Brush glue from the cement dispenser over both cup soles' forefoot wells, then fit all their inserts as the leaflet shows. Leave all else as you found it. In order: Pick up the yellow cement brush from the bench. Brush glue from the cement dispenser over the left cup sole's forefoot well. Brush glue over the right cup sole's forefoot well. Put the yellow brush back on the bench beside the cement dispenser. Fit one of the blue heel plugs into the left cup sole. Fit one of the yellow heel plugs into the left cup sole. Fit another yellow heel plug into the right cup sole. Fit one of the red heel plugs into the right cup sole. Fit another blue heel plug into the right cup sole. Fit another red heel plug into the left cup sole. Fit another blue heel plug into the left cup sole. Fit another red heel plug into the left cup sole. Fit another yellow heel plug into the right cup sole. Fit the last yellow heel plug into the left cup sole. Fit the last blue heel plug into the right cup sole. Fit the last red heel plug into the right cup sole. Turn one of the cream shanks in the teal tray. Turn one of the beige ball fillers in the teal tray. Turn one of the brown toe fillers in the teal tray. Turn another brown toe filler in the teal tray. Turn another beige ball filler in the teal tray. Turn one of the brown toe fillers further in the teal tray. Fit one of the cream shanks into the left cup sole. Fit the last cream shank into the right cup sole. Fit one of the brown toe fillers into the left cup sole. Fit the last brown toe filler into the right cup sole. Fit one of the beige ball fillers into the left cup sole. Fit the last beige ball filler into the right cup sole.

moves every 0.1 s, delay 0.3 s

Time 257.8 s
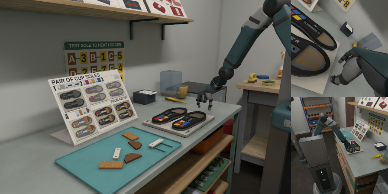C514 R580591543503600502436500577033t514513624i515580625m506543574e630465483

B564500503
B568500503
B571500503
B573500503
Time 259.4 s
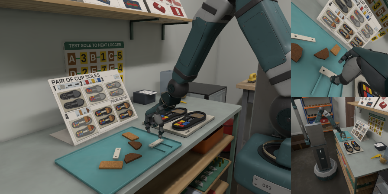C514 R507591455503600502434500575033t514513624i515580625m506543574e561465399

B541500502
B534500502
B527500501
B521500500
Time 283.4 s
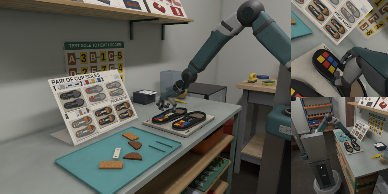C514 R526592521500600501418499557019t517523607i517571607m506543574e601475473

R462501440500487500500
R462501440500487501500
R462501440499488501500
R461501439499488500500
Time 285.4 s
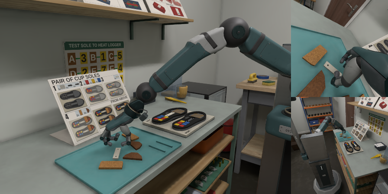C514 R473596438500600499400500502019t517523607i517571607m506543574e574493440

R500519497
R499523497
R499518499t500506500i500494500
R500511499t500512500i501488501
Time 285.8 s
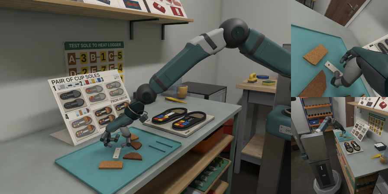C514 R473599437500600499400500502019t517523607i517571607m506543574e574494440

R501504500
R501501500500500500500t500500499i500500499
R501502500t500500498i500500498m500500497
hold
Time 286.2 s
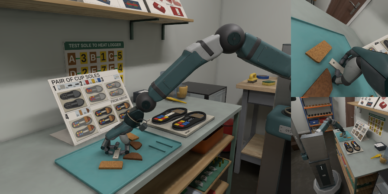C514 R473605437500600499400500501008t517530607i518563608m506543574e571498440

Rt500502499i500498499m500500497
Rt501502500m500500497
Rt501502500i501497500m500500497
Rm500500497
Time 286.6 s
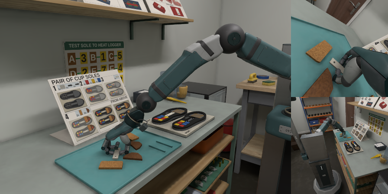C514 R473605437500600499400500501008t517530605i518563607m506543571e571498440

R500500500i500497500m500500497
R500495500t500503499m500500497
R500488500i500497499
R500477500i501496499m500501498
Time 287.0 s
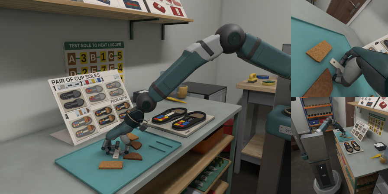C514 R473605437500600499400500501007t518531606i518563607m506543568e571498440

R503470502t500503499
R515472513500502500500
R529479526500505500500
R541489537499508500500
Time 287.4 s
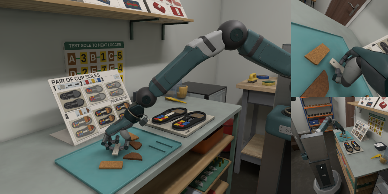C514 R473599437500600499400500501007t518531606i518562608m506544565e573495440

R547498542499509500500
R550502544499510500500
R551503545499510499500
R551503546500511499500
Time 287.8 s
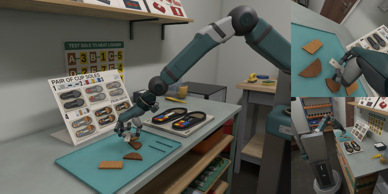C514 R486592448499600498400499510007t518531606i518562608m506544564e581484444

R550503547500512499500
R551503547499513500500
R551503547499513500500
R551503547500514499500
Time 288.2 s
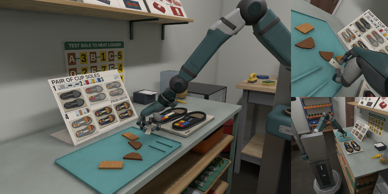C514 R507593466499600498403499525007t518531606i518562608m506544564e592474451

R551504547500514499500
R551503547500515500500
R548503544500515500500
R537502535500512499500
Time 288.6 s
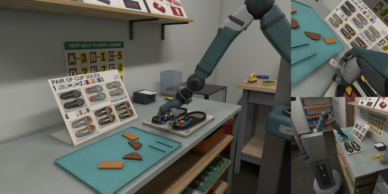C514 R528594484498600497410499543007t518531606i518562608m506544564e601469457

R525502524500508499500
R513501514
hold
R502500503
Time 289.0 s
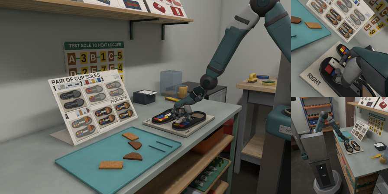C514 R544595499497600496419500559007t518531606i518562608m506544564e608466463

hold
hold
hold
hold
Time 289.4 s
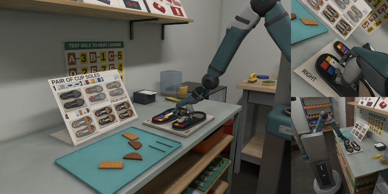C514 R547595502497600497421500561007t518531606i518562608m506544564e610466464

B496500500
B487500500
B478500500
B479500500
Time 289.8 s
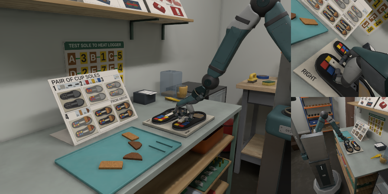C514 R547595502497600497420500561007t518531606i518562608m506544564e610466464

B488500499
hold
hold
hold
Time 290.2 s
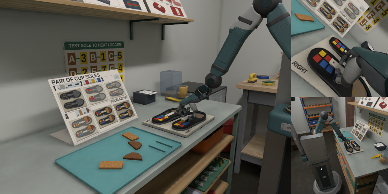C514 R552595508497600496421500561007t518531606i518562608m506544564e614466470

hold
hold
hold
hold
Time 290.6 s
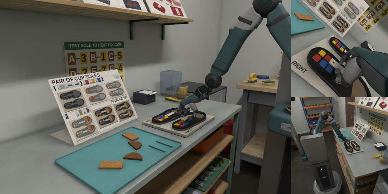C514 R552595508497600497421500561007t518531606i518562608m506544564e615466470

hold
hold
hold
hold
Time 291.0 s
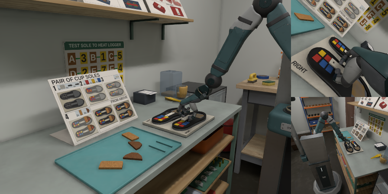C514 R552595508497600497421500561007t518531606i518562608m506544564e615466470

R503501503
R507501507501501499500
R510501510501502499500
R510501511
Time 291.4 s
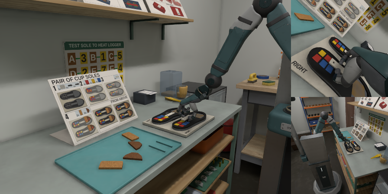C514 R552595508497600497421500561007t518531606i518562608m506544564e615466470

R509502510501502499500
R508502509t500503499i501496497
R506501506
R503500503501500500500
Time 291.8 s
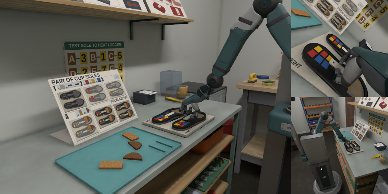C514 R556596512499600498422500562007t518531606i518562608m506544564e616466472

R500502501
R500504501
R500505500
R500505500
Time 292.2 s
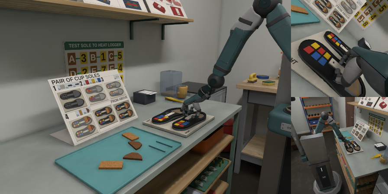C514 R558596514499600499422500563007t518531607i519562607m506544564e616466473

hold
Rt500502499i500497499
Rt500501500i500499500
Rt500499500i500501500
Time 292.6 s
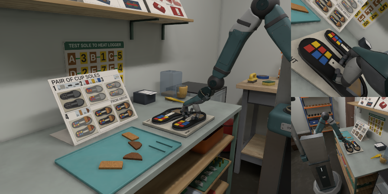C514 R558598514499600499422500563007t518531607i519562607m506544564e615467474

Rt500496501i500503500
Rt500494501i500506500
Ri499505500m500499503
Rt500498499m500499506
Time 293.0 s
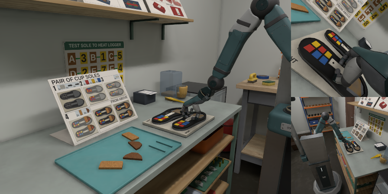C514 R557598514499600499422500563008t518530607i519562607m506544564e615468474

Ri499501501m500500506
Rm500500505
Rm500500504
R500499500m500500503
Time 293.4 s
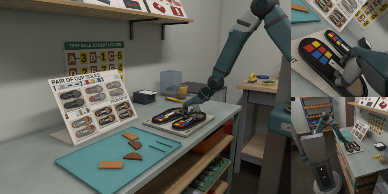C514 R557598514499600499422500563015t518525607i518568607m506543568e615468474

R501492501i500501500m500500502
R502485502500501500500
R504482504
R505484506500502500500
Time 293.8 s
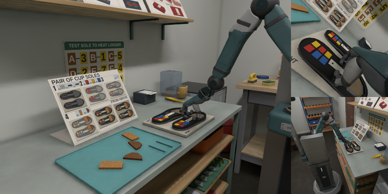C514 R557598514499600499422500563015t518525607i517568608m506543573e615468474

R503490505
hold
hold
hold
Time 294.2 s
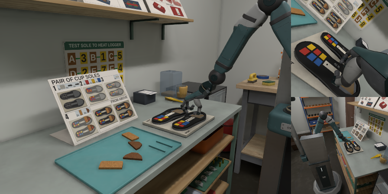C514 R559591516499600499424500565016t518525607i517569608m506543574e620464471

R501500500
hold
hold
hold
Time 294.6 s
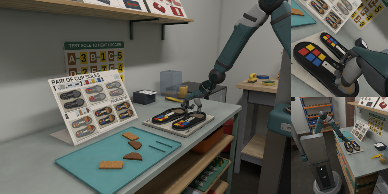C514 R559591516499600499424500565016t518525607i517569608m506543574e620464471

Rt500500501i500501502m500500501
Rt500494508i499508510m499501512
Rt500482516i501522517m498510532
Rt500471516i505531514m499538547
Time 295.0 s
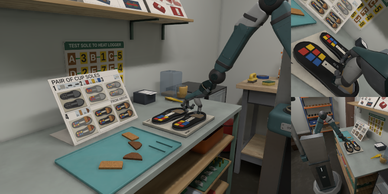C514 R559591516499600499424500565016t518525607i517569608m506543574e620464471

Rt500470508i504525506m501559538
Rt498481501i506511500m502546519
Ri503505499m502527502
Rt498496499m501512499
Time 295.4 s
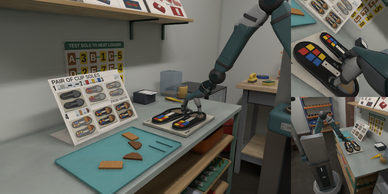C514 R559591516499600499424500565062t518503624i519597626m504563616e620464471

hold
Ri501503499
Rt500503501i501498500m500497500
R497495497500499500500t500510501i501489500m500488500
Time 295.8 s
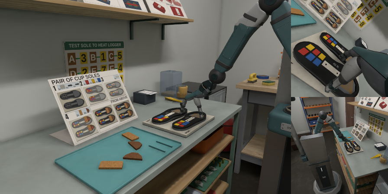C514 R559591516499600499424500565096t516489623i523603625m507604625e620464471

R494488492500498500500t500509501i500490500m500488500
R483487479500494500500m500495500
R470492464500489500500t500502500i500502499m500499500
R461499453500485500500t500506500i500499500m500497500
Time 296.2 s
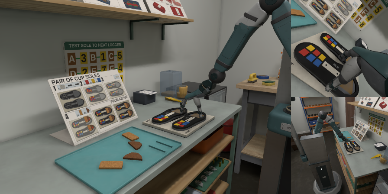C514 R558589515499600499423500564088t516494624i524596627m507598625e621464470

R458502448500484500500t500502500i500499500m500499500
R457503446499484500500i500499500m500499500
R455503445499485500500
R455504445499485500500
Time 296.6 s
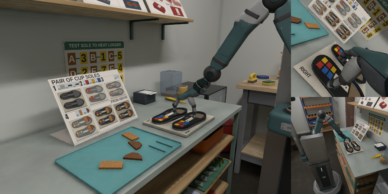C514 R544587498499600499412500548077t516501624i524593625m507593625e617463463

R456504445500486500500
R456503444500486501500
R456503444499487501500
R457503444499488501500
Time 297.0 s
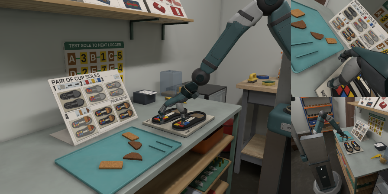C514 R529588479500600499405501531078t516500624i524593625m507594625e610466459

R457504444499488500500
R457504444500489500500
R457504445500490501500
R460503449500491501500
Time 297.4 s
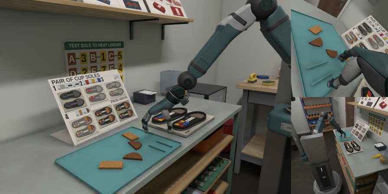C514 R511589457500600499401501513078t516500624i524593625m507594625e600471452

R464503454500492501500
R475506466500495501500
R487511481499497501500
R495510492
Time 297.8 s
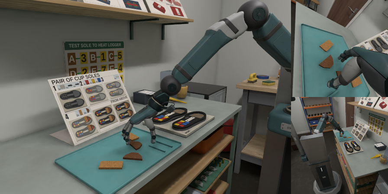C514 R494591436501600499400501498078t516500624i524593625m507594625e590479444

hold
hold
R500500500500500500500
hold
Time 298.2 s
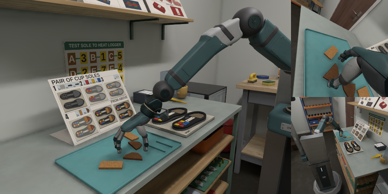C514 R489594429501600499400501494078t516500624i524593625m507594625e585485441

R500500500
hold
hold
R502507500
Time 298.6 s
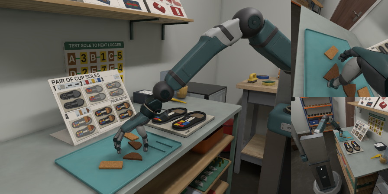C514 R489594429501600499400500494078t516500624i524593625m507594625e585486441

R503514501500499501500
R502517501
R501515500t500507500i500493500m500494500
R501509500500500500500t500513500i500487500m500488500
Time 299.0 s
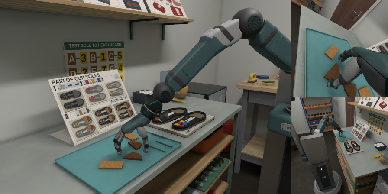C514 R489596429500600499400500494078t516500624i524593625m507594625e585486441

Rm500488500
R501502500t500504500i500499500m500498500
Rt500507500i500499500m500498500
Rt500508500m500498500
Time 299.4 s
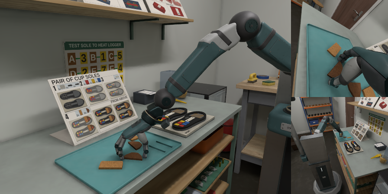C514 R489600429499600499400499494063t516507624i524584625m507587625e583488440

Rt500509500i500496500m500495500
Rm500494500
Rt500508500
hold
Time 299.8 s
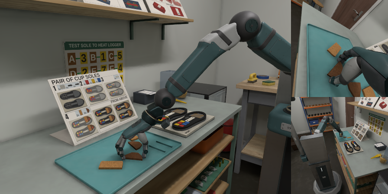C514 R489600429499600499400499494060t516509624i524582625m507586625e583488440

R500501500
R500497500
R501490501
R503481508500501500500t500508499i499498500m500493499
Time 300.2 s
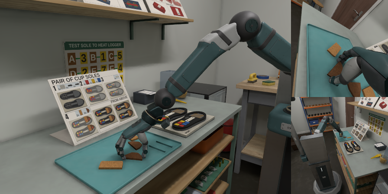C514 R489600429499600499400499494058t515510625i524580625m506586625e583488440

R505477518500503500500
R510483538500507500500
R515493556500510499500
R518498565500512499500
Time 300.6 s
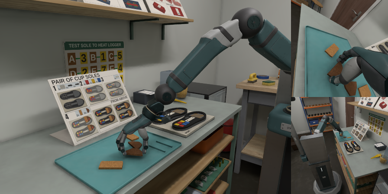C514 R490595432499600499400499495057t516511624i524580625m506586626e585486441

R519498568500512500500
R519498569501512500500
R520498570501512500500
R520499570500513500500
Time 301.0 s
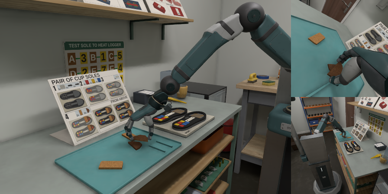C514 R496592454500600499400500509057t516511624i524580625m506586625e590480449

R519498569500513500500
R519498569500513499500
R518499565501512499500
R515500551501509500500
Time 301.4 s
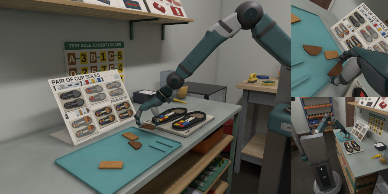C514 R504591482499600499404499528057t516511624i524580625m506586625e594478460

R511499535501506500500
R506499519
hold
hold
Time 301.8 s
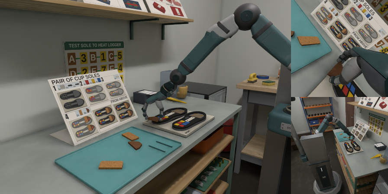C514 R510591505499600499409500542057t516511624i524580625m506586625e597478469

hold
hold
hold
hold
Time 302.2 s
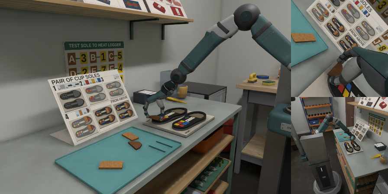C514 R511591508500600500410500543057t516511624i524580625m506586625e597478471

B497500500
B488500500
Rt499508500i500499500 B475500500
B461500500
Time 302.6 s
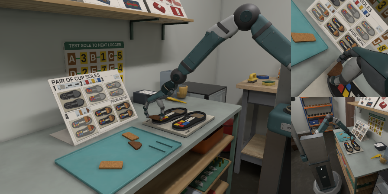C514 R511591508500600500410500543057t516511624i524580625m506586625e598478471

B450500500
B442500500
B437500500
B435500500
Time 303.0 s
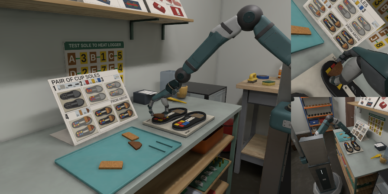C514 R519591517500600500410500543057t515510624i524580625m506586625e603478478

B436500500
B440500500
B448500500
B458500500
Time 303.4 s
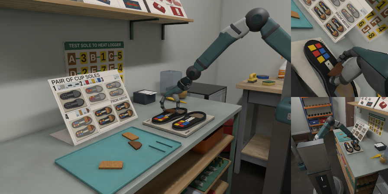C514 R537591537500600500410500543057t515511624i524580625m506586625e620478498

B470500500
B483500500
hold
hold
